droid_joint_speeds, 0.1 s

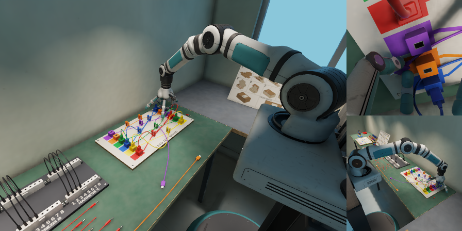R joints 25 73 55 0 52 -34, 686 -295 793, 0 0 -100, 99 16 0, 79, tips 0 -13 146, 111 -36 130, 69 95 129, -2 12 146, -112 -36 129. Torso joints 735. Base. Camera 162 532 1367, 41 -74 -54, -85 -52 7

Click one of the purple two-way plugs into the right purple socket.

[0.03, 0.00, -0.01, 0.00, 0.01, -0.03, 0.51, 0.000, 0.000, 0.000, 0.000, 0.000, 0.000, 0.000, 0.000, 0.000, 0.000, 0.000, 0.000, 0.000, 0.000, 0.000, 0.000, 0.000, 0.000, 0.00]
